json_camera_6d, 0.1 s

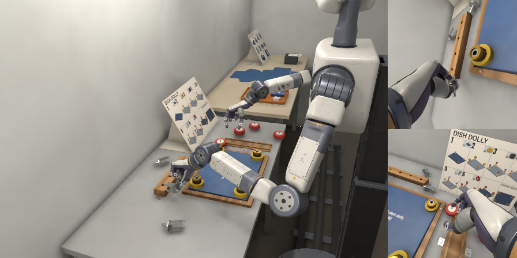R 195 -14 1655, -13 99 2, -93 -13 35, 29, tips 15 17 125, 15 78 126, 6 43 74, -10 40 66, -21 39 60. L -58 222 1308, -34 91 25, 50 40 -77, 0, tips 14 -39 124, 16 -53 126, 6 -44 65, -10 -41 58, -21 -41 53. Base. Camera 847, -4 -90 -44
{"right": {"position": [0.195, -0.014, 1.655], "rotation": [-0.348, -0.026, -0.937, -0.928, -0.131, 0.348], "gripper": 0.029, "thumb": [0.015, 0.017, 0.125], "index": [0.015, 0.078, 0.126], "middle": [0.006, 0.043, 0.074], "ring": [-0.010, 0.040, 0.066], "little": [-0.021, 0.039, 0.060]}, "left": {"position": [-0.058, 0.222, 1.308], "rotation": [0.798, 0.140, 0.586, 0.497, 0.398, -0.772], "gripper": 0.000, "thumb": [0.014, -0.039, 0.124], "index": [0.016, -0.053, 0.126], "middle": [0.006, -0.044, 0.065], "ring": [-0.010, -0.041, 0.058], "little": [-0.021, -0.041, 0.053]}, "base": [0.000, 0.000, 0.000]}

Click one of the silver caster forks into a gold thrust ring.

{"right": {"position": [0.195, -0.014, 1.654], "rotation": [-0.348, -0.025, -0.937, -0.928, -0.131, 0.348], "gripper": 0.029, "thumb": [0.015, 0.017, 0.125], "index": [0.015, 0.077, 0.126], "middle": [0.006, 0.044, 0.074], "ring": [-0.010, 0.040, 0.066], "little": [-0.021, 0.039, 0.060]}, "left": {"position": [-0.013, 0.177, 1.319], "rotation": [0.904, -0.039, 0.427, 0.383, 0.520, -0.764], "gripper": 0.000, "thumb": [0.018, -0.058, 0.116], "index": [0.020, -0.034, 0.117], "middle": [0.006, -0.044, 0.063], "ring": [-0.011, -0.042, 0.056], "little": [-0.021, -0.042, 0.051]}, "base": [0.000, 0.000, 0.000]}
